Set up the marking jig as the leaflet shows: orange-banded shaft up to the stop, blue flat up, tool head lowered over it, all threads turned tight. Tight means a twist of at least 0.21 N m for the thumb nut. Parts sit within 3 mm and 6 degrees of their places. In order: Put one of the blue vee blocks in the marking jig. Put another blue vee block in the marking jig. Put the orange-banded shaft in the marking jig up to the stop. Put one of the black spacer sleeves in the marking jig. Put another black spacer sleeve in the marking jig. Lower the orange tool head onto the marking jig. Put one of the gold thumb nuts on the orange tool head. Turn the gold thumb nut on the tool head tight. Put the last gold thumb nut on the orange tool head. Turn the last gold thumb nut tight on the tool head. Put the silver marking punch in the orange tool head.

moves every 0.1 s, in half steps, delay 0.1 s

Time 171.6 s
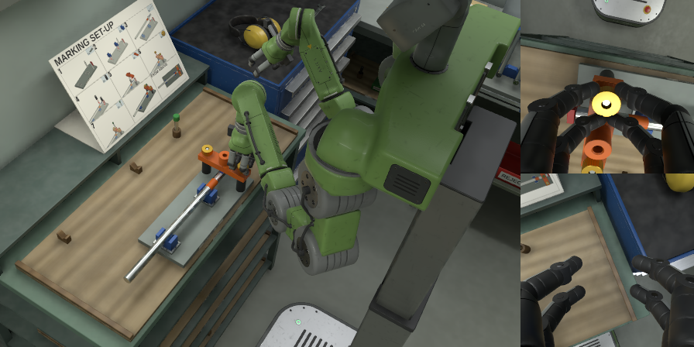C548 R526763598469587538577500563052t519466646i518535647m482534646r482466646e586752525 L514791521500600500471500404015t519515646i518484647m482491645r482508645e541747451

L501494497500404500500i500496499m500489501r500513501
L501498497500404500500t499502500m500489501r500510501
L501500497500402500500t500499501i500499500m500495501r500503501
L501500497500404500500m500499501
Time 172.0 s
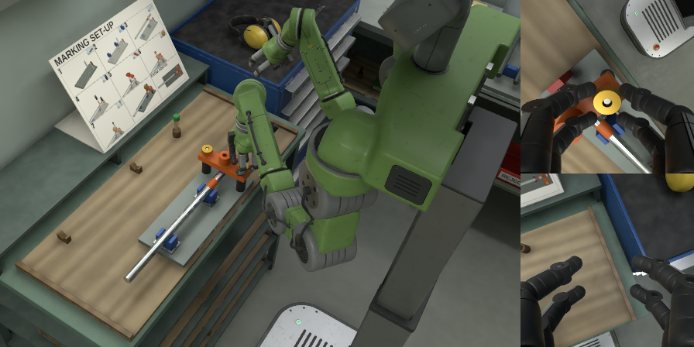C548 R526763598469587538577500563052t519466646i518535647m482534646r482466646e586752525 L514790521500600500543500410023t518519646i518480646m482480646r482520646e540751452

L501500497500404500500m500501501
L501502497500404500500i500501500
L501502497500410500500r500499500
L501500497502446499500m500501500
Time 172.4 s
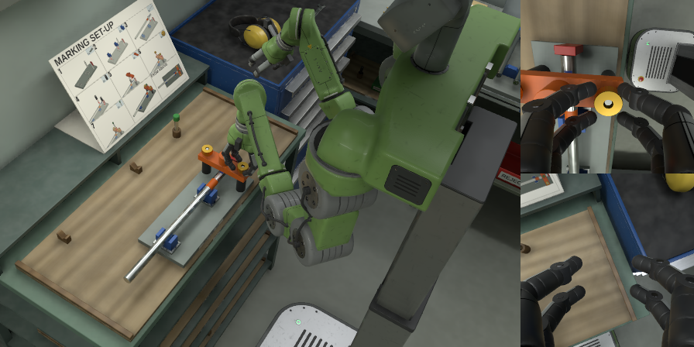C548 R526763598469587538577500563052t519466646i518535647m482534646r482466646e586752525 L514791521500600500592500461021t518518647i518481646m482481647r482519647e540754453

L501500497502482499500
hold
L501500497500500500500i500499501
hold
Lt500496500i500501501m500503500r500497500
L501500497500502500500t500494500i500505500m500505500r500495500
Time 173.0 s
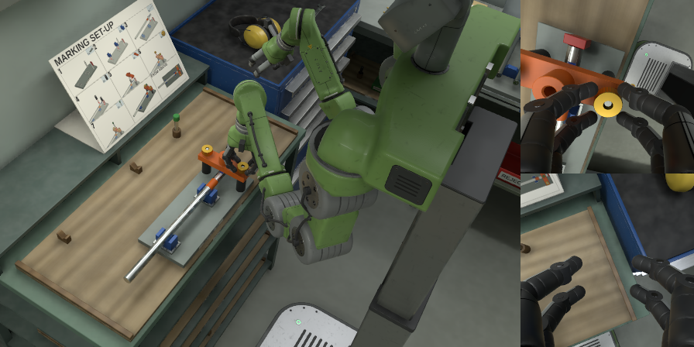C548 R527763598469587538577500563052t519466646i518535647m482534646r482466646e586752525 L514791521500600500597500477020t518518647i518482646m482481647r482519647e540756453

L501502497500504500500i500505500m500505500r500495500
L501502497500504500500t500500499i500506500m500505500r500495500
L501502497500512500500t500501499i500505500m500505500r500495500
L500500496500548500500i500505500m500506500r500497500
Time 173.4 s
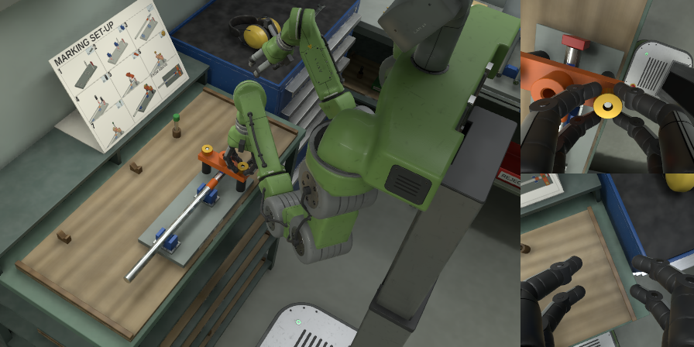C548 R527763598469587538577500563052t519466646i518535647m482534646r482466646e586752525 L514791521500600500597500475011t519514647i518487647m482486647r482514647e540756453

L500500496500584500500t500496499i500504498m500504498r500495498
L502500496500600500500t500490497i500513494m500510495r500487494
L502500496500602500500t500484494i500521489m500516491r500480490
L502498496500602500500t500485494i500524488m500517492r500481491
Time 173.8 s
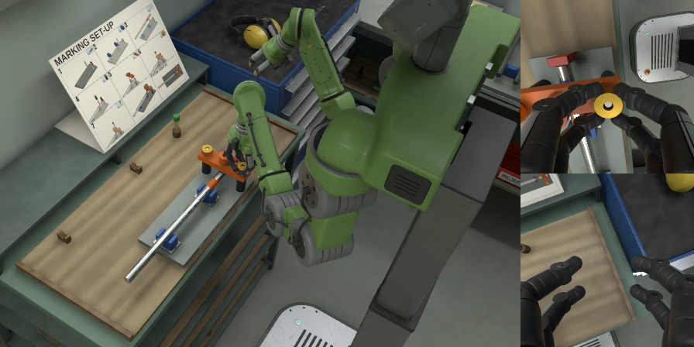C548 R526763598469587538577500563052t519466646i518535647m482534646r482466646e586752525 L514792521500600500570500429010t519513646i518487647m482490646r482511646e540754452

L502498496500602500500t499486494i500524488m500516492r500485493
L501498497502604499500i500523488
L502498496502604499500i500523489
L502498496501604502500
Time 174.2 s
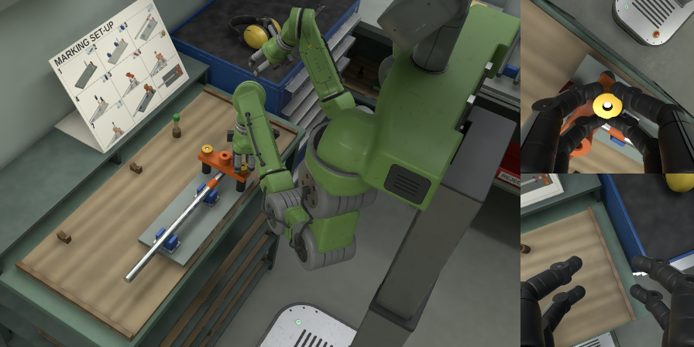C548 R526763598469587538577500563052t519466646i518535647m482534646r482466646e586752525 L514792521501600500499500400006t519511646i518488647m482492645r482507645e540751452

L502498496501604502500
L501498495500602500500
L501498495500602500500
L501498495501604502500
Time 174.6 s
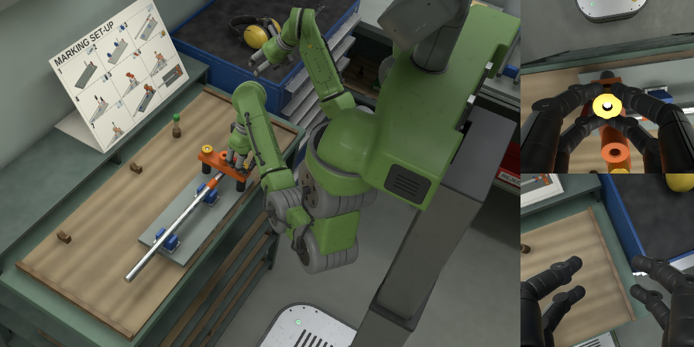C548 R526763598469587538577500563052t519466646i518535647m482534646r482466646e586752525 L514792521501600500429500430006t519510646i518488647m482492645r482507645e541748451

L501498495501604502500
L500498496500604500500
L499498494500602500500
L499498494501604502500i500524488r501487494
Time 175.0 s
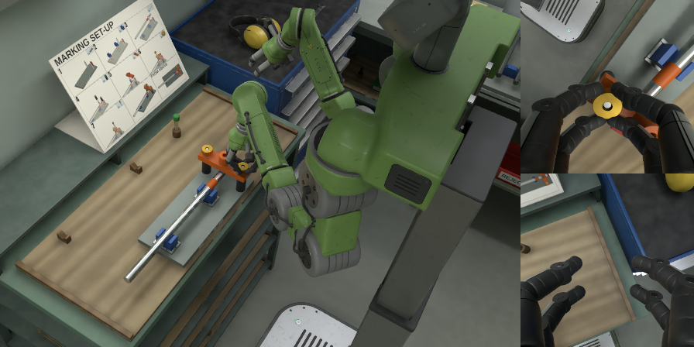C548 R527763598469587538577500563052t519466646i518535647m482534646r482466646e586752525 L514792521500600500400500492006t519510646i518488647m482492645r482507645e541745450

L499498494501604502500
L499498494500602500500i500522489m500517491r500484492
L497498495500602500500
L497498495502604499500
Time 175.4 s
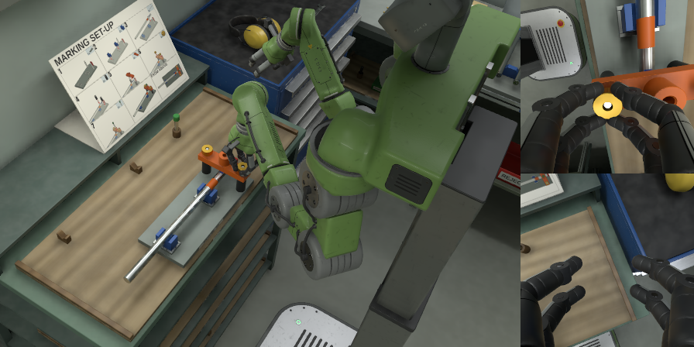C548 R527763598469587538577500563052t519466646i518535647m482534646r482466646e586752525 L515792521500600500431501572006t519511646i518489647m482493645r482507645e541742450

L497498495503604501500
L498498497501602502500
L496498498500602500500
L496498498500604500500
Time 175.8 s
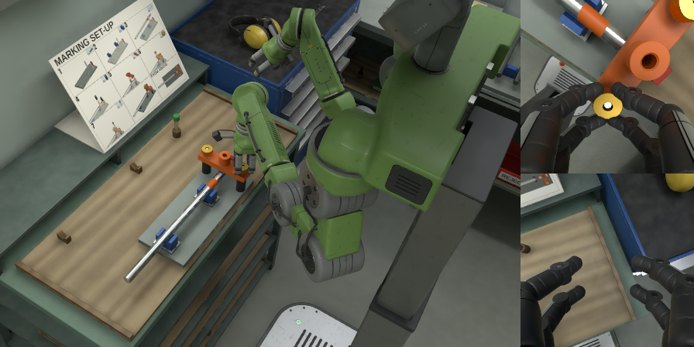C548 R527763598469587538577500563052t519466646i518535647m482534646r482466646e586752525 L515792521500600500502500600006t519511646i518489646m482493645r482507645e542738449

L496498498503604501500
L497498499503604501500
L497498499500602500500e499494503
L499496498500604500500e498502504
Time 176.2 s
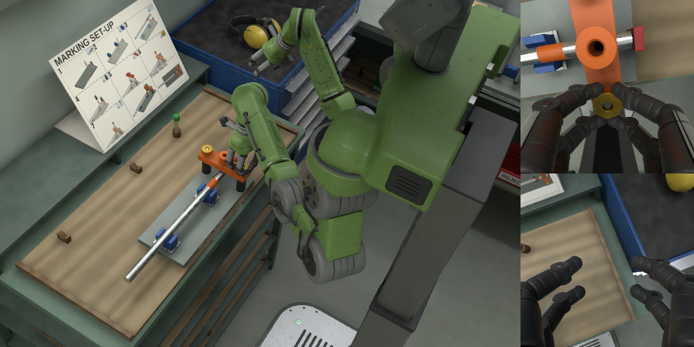C548 R527763598469587538577500563052t519466646i518535647m482534646r482466646e586752525 L515792521500600500572500569006t519511646i518489646m482493645r482507645e542735448

L499496498500604500500
L499498498500604500500
L499498498500596500500
L499496498501558502500
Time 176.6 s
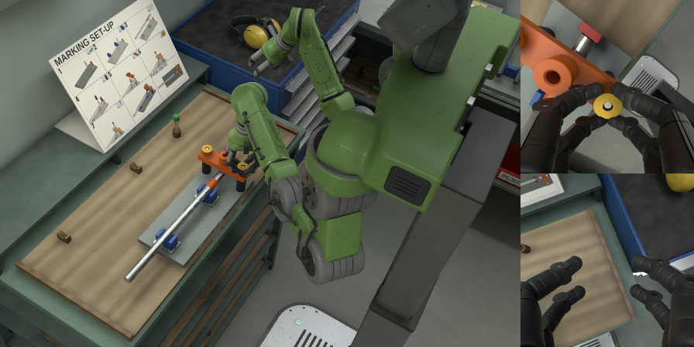C548 R526763598469587538577500563052t519466646i518535647m482534646r482466646e586752525 L514792521500600500600500497006t519511646i518489646m482493645r482507645e542734448

L502496499500520500500
L502498499500504500500t499489495i500519491m500513493r500487493
Lt499491496i500517493m500511495r500489495
Lt499489495i500519491m500513493r500487493
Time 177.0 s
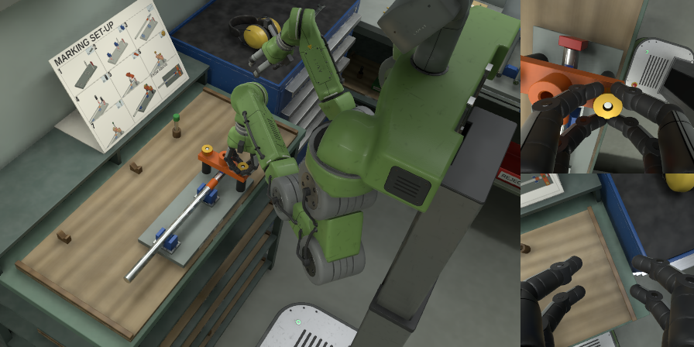C548 R526763598469587538577500563052t519466646i518535647m482534646r482466646e586752525 L514792521500600500596500471006t519511646i518489646m482493645r482507645e542733448

Lt499491496i500516493m500510495r500490495
Li500517493m500511495r500489495
Lt499495498i500509497m500506498r500494498
L502496499500498500500t500499500i500501500m500501500r500499500
Lt500501500i500499500m500499500r500501500
L502494499500498500500t500501499i500499499m500499499r500501499
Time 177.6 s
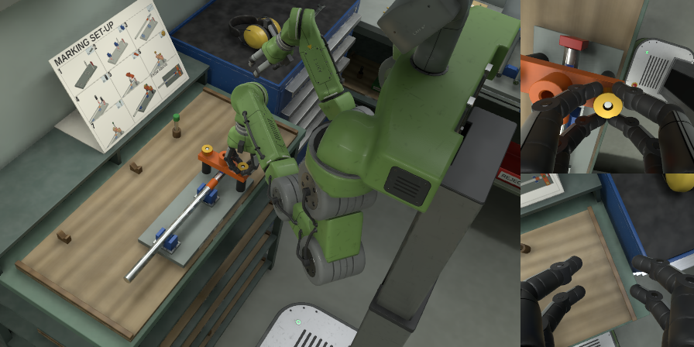C548 R526763598469587538577500563052t519466646i518535647m482534646r482466646e586752525 L514792521500600500596500471009t520512646i518487647m482492646r482509646e542733448

L502492499500472500500t500502499i500499499m500498499r500502499
L502492499500428500500t500502499i500498499m500498499r500502499
L502492499500398500500t499505500i500495500m500493500r500507501
L502494499500388500500t499506501i500494500m500492501r500509502
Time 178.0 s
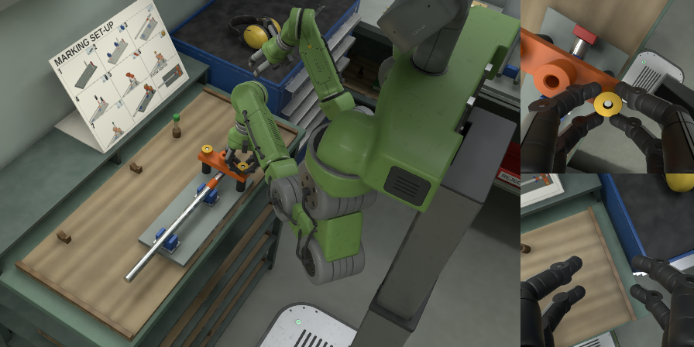C548 R526763598469587538577500563052t519466646i518535647m482534646r482466646e586752525 L514791521500600500600500507014t520515646i518486646m482488645r482511645e541734449

L500496500500386500500t499504501i500496500m500492501r500509502
L501500497500386500500t499500501i500499500m500497501r500505501
L501500497500388500500r500501500
L500498496500388500500t500499500r500499500
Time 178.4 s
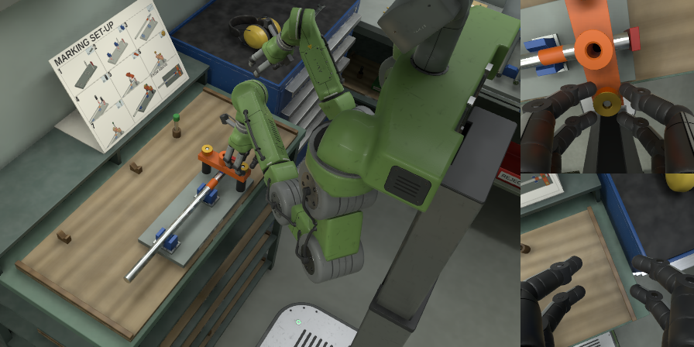C548 R526763598469587538577500563052t519466646i518535647m482534646r482466646e586752525 L514791521500600500560500580022t518519647i518481647m482481646r482520647e541738449

L500498496500388500500
L501500497500390500500
L501500497500388500500
L501498497499388498500
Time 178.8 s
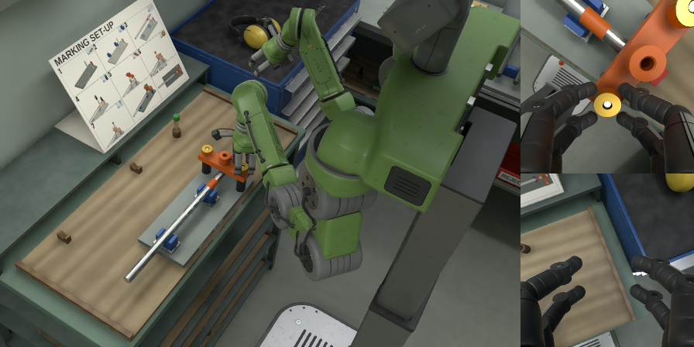C548 R526763598469587538577500563052t519466646i518535647m482534646r482466646e586752525 L514791521500600501479499598021t519519647i518481647m482482646r482519647e541742450

L501498497499388498500
L502498499500388500500
L502500496498388501500
L501500497500390500500
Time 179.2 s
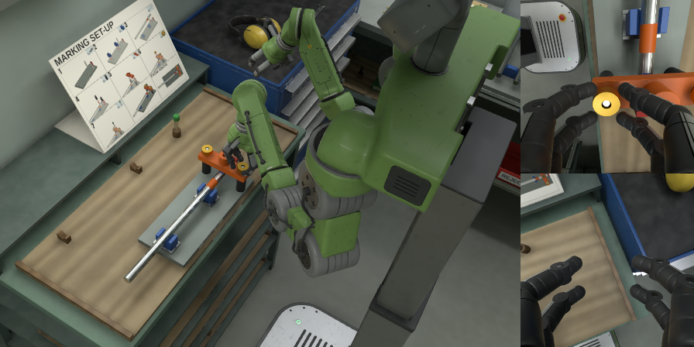C548 R526763598469587538577500563052t519466646i518535647m482534646r482466646e586752525 L514790521500600500412500548021t519519647i518481647m482482646r482519647e541747450

L501500497500388500500
L501498497500388500500
L501500497499388498500e499506503
L501498497500388500500
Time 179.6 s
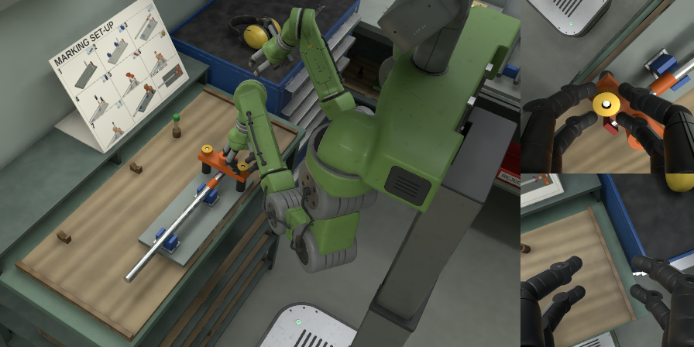C548 R527763598469587538577500563052t519466646i518535647m482534646r482466646e586752525 L514790521500600500406500466021t519519647i518481647m482482646r482518647e540751452

L501498497500388500500e497504502
L501500497500390500500e497500502
L501498497500388500500e497498502
L501498497500388500500e500500500
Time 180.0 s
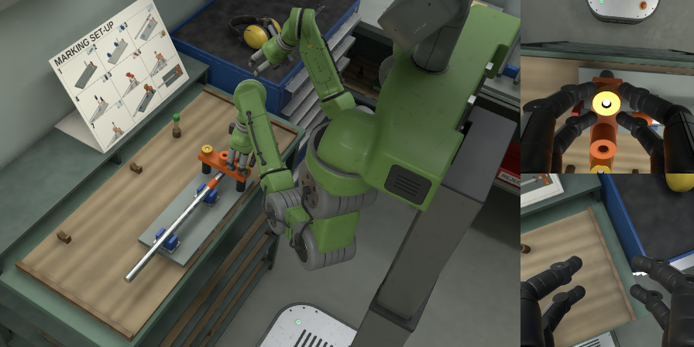C548 R526763598469587538577500563052t519466646i518535647m482534646r482466646e586752525 L514791521500600500464500407021t519519647i518481647m482482646r482518647e540751452

L501498497502388499500e500500500
L501498497500388500500e500500500
L501498497500388500500e498500501
L501500497500388500500
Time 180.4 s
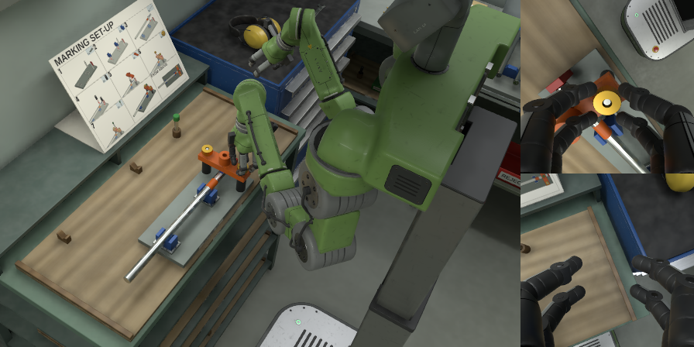C548 R526763598469587538577500563052t519466646i518535647m482534646r482466646e586752525 L514790521500600500547500412021t519519647i518481647m482482646r482518647e540751452

L501502497500388500500
L501502497500388500500e499514503
L501502497500414500500
L500500496500460500500
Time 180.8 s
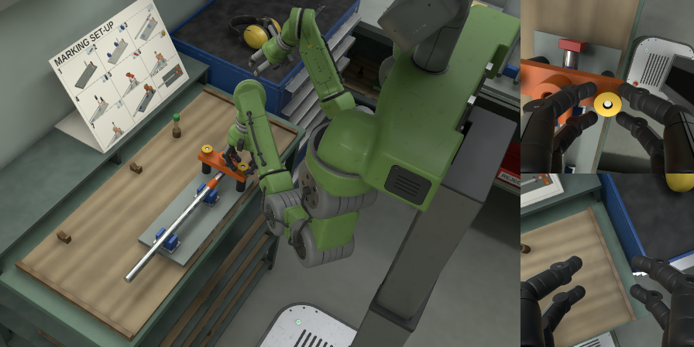C548 R526763598469587538577500563052t519466646i518535647m482534646r482466646e586752525 L514791521501600500597499475021t519519647i518482647m482482646r482518647e540753453

L500500496501490502500
hold
hold
L501502497499502498500t500495500i500504500m500505500r500495500
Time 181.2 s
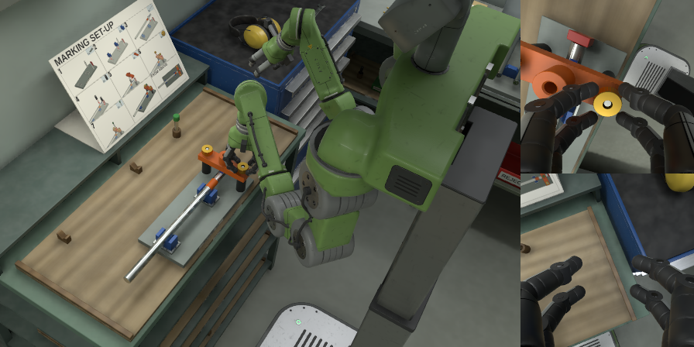C548 R527763598469587538577500563052t519466646i518535647m482534646r482466646e586752525 L514791521500600500599500485019t519519647i518483646m482482646r482518647e540754453

L501504497499504498500
L501504497500504500500t500495500r500495500
L502502499500512500500i500499500m500505500r500495500
L501500497500548500500t500500499m500505500r500495500
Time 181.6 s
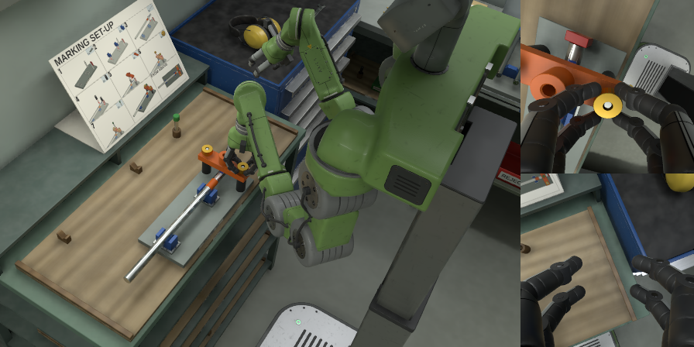C548 R526763598469587538577500563052t519466646i518535647m482534646r482466646e586752525 L514792521500600500598500481012t519514647i518486646m482486646r482514647e540754453

L501500497502584499500t500501500m500505500r500495500
L501500497502600499500t500496499i500506499m500504498r500494498
L501500497500606500500t500490497i500514495m500511495r500487494
L502498499500606500500t500484493i500521491m500517491r500481489
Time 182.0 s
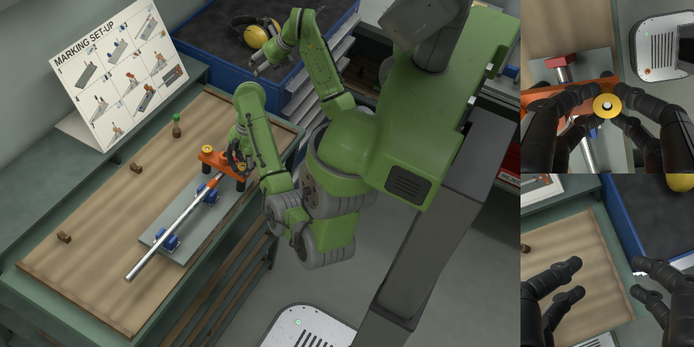C548 R526763598469587538577500563052t519466646i518535647m482534646r482466646e586752525 L514792521500600500576500435013t519514647i518485646m482490646r482511647e540753452

L502498499500604500500i500521490m500517491
Re498502501 L502498499503604501500t499485493i500522490m500517492r500486493e501480495
L503496498503606501500m500515493
L502496496500604500500m500514493
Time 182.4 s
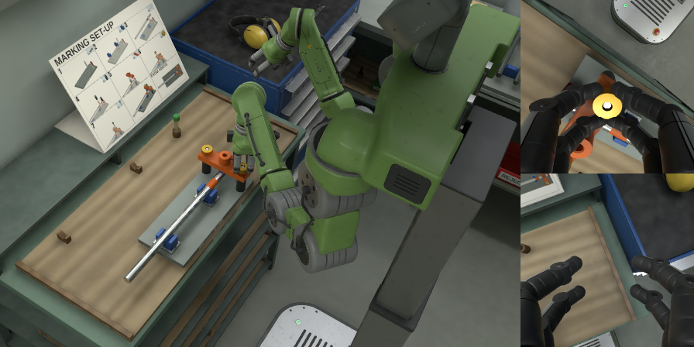C548 R526763598469587538577500563052t519466646i518535647m482534646r482466646e586752525 L514792521500600500495500400007t520511646i518487646m482494645r482506644e541749451

L502496496500604500500i500522490
L502498496500604500500
L502498496500604500500
L502496496501604502500
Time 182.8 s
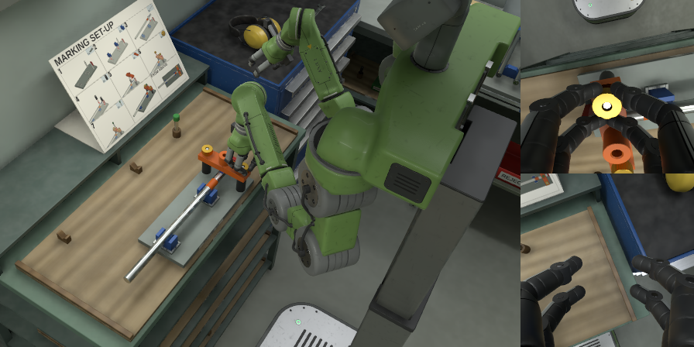C548 R526763598469587538577500563052t519466646i518535647m482534646r482466646e586752525 L514792521500600500425500434007t520510646i518487646m482494645r482506644e541746450

L501496495501604502500
L501498495500604500500
L501498495500604500500
L499498494500604500500i500523489r500487494
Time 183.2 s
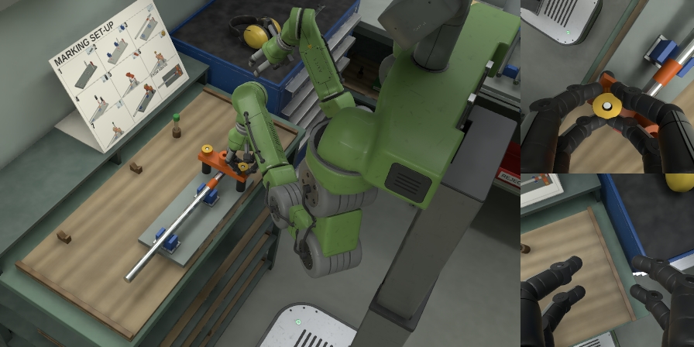C548 R527763598469587538577500563052t519466646i518535647m482534646r482466646e586752525 L514793521500600500400500497007t520510646i518487646m482494645r482506644e541743450

L499498494500604500500
L499498494501604502500
L499498494501604502500
L497496495500606500500
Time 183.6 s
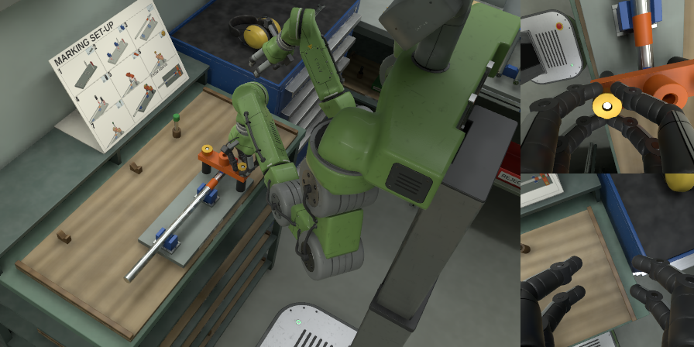C548 R527763598469587538577500563052t519466646i518535647m482534646r482466646e586752525 L515793521500600500435500576007t520510646i518487646m482494645r482506645e541740449

L497498495500604500500
L498498497502604499500i501522489m501513494r501488495
L498498497502604499500
L496498498501604502500e500496500
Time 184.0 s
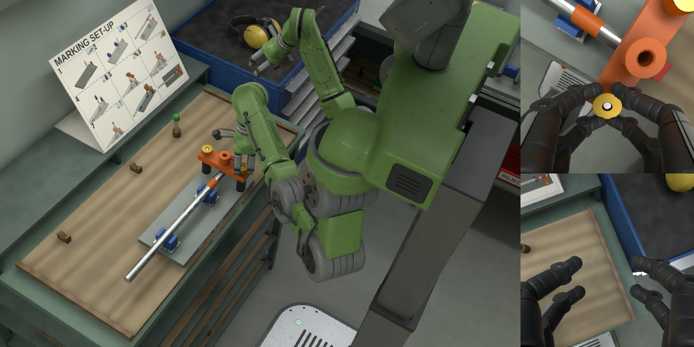C548 R527763598469587538577500563052t519466646i518535647m482534646r482466646e586752525 L515793521501600500510500600007t520510646i518488646m482494645r482507645e541736449

L496498498501604502500e498504501
L496498498500604500500
L497498499500604500500e498498501
Re501494497 L497498499501604502500t498485493i501523489m501513494r501488495e499504503
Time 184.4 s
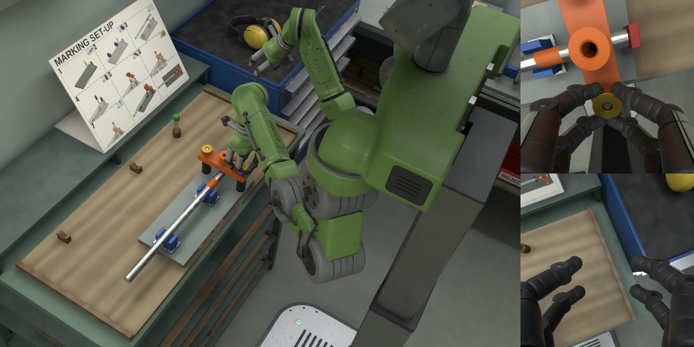C548 R527763598469587538577500563052t519466646i518535647m482534646r482466646e586752525 L515793521501600500578500563007t520510646i518488646m482494645r482507645e541735449

L497498499501604502500
L499498498500604500500
L500498500500598500500e498496501
L500498500500560500500
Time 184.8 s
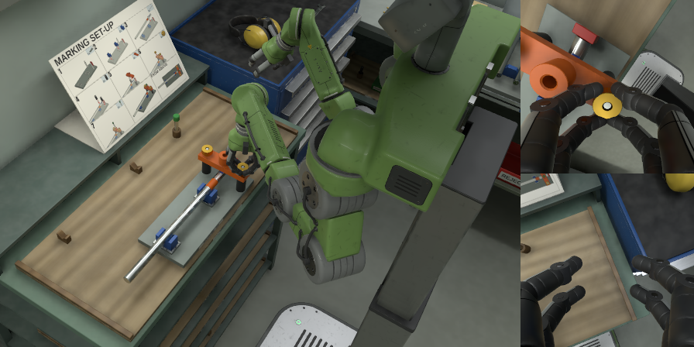C548 R526763598469587538577500563052t519466646i518535647m482534646r482466646e586752525 L514793521500600500600500498007t519511646i518488646m482494645r482507645e542734449

L500498500500522500500t499486493i501521490m501510495r501490496
Lt499485492i501523488m501512493r501488494
Li501523488m501512494r501488495
Lt499488494i501518491m501509495r501491496
L502496499t499496499i500506498m500503499r500497499
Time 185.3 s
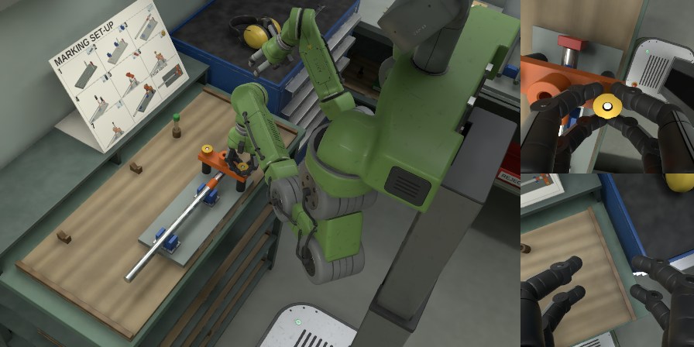C548 R526763598469587538577500563052t519466646i518535647m482534646r482466646e586752525 L514793521500600500596500471007t519511646i518488646m482494645r482507645e541734449

L502496499500496500500t500501500i500499500m500499500r500501500
L500494500t500501500i500499500m500499500r500502500
L500494500500488500500t500502500i500499500m500498500r500502500
L502492499501450502500t500502500i500498500m500498500r500503500
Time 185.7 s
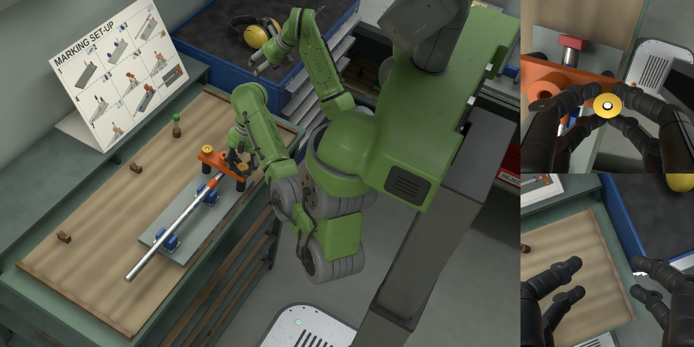C548 R526763598469587538577500563052t519466646i518535647m482534646r482466646e586752525 L514792521500600499596500472011t520513646i518486646m482493645r482508646e541734449

L502490499501410502500t499505499i500495499m500492500r500508500
L503492501500390500500t499505499i500493500m500490500r500511501
L500494500500384500500t499504500i500492501m500489501r500511501
L499498498500386500500t499501501i500498501m500494501
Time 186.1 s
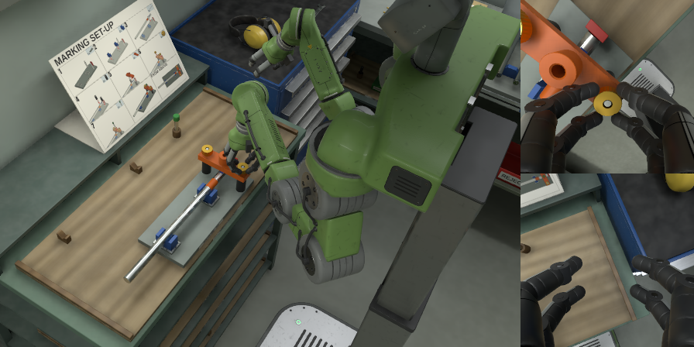C548 R527763598469587538577500563052t519466646i518535647m482534646r482466646e586752525 L514791521500600500596500528019t519518646i518482646m482486646r482514646e541737449

L501500497500388500500i500501501m500499501r500502501
L502500496500388500500t500499500r500498500
L501498497500388500500i500502500
L501498497500388500500
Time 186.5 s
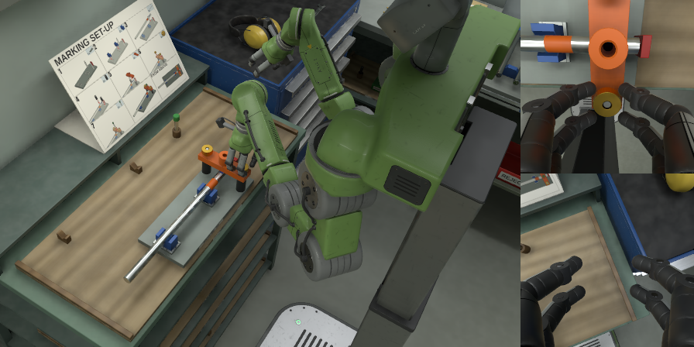C548 R526763598469587538577500563052t519466646i518535647m482534646r482466646e586752525 L514791521500600500551500586023t518519647i518480647m482481647r482521647e541741450

L501498497500388500500
L501500497500388500500
L501500497500388500500
L501500497500388500500
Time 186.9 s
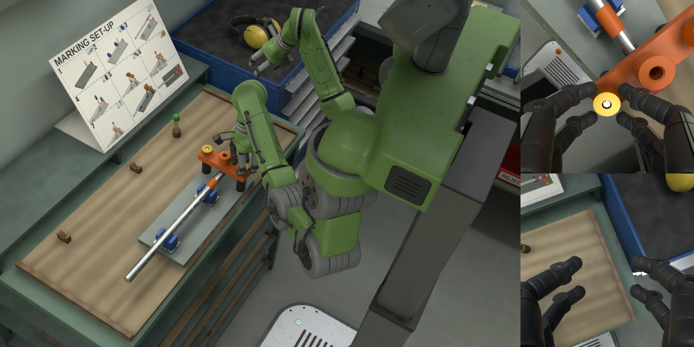C548 R526763598469587538577500563052t519466646i518535647m482534646r482466646e586752525 L514791521500600500468500595021t519518646i518481647m482482647r482519647e541745450

L501498497500388500500
L501498497500390500500
L501498497500388500500
L501500497499388498500
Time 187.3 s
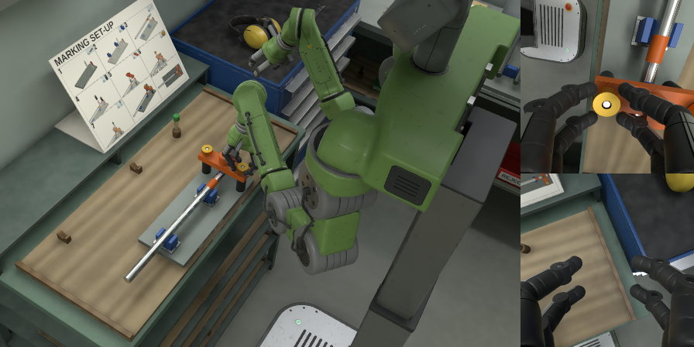C548 R526763598469587538577500563052t519466646i518535647m482534646r482466646e586752525 L514791521500600500408500538021t519519646i518481647m482482647r482519647e541749451

L501500497499388498500e498506504
L501500497500388500500r500502501
L501498497500390500500e498502504
L501498497500388500500e497498502
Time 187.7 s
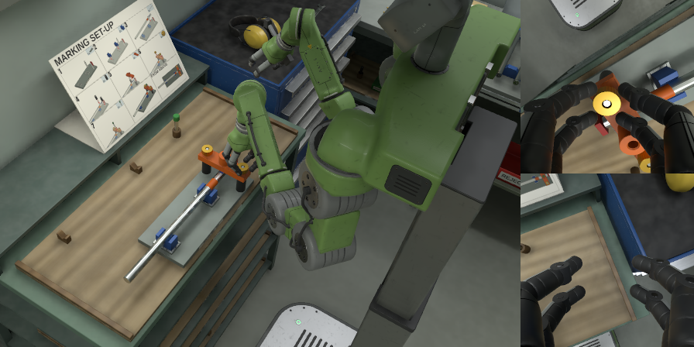C548 R526763598469587538577500563052t519466646i518535647m482534646r482466646e586752525 L514791521500600500416500446021t519519646i518481647m482482647r482518646e540752452

L502500496500388500500e498498501
L502500496500388500500e498498501
L501498497500390500500e497500502
L501498497500388500500e497500502
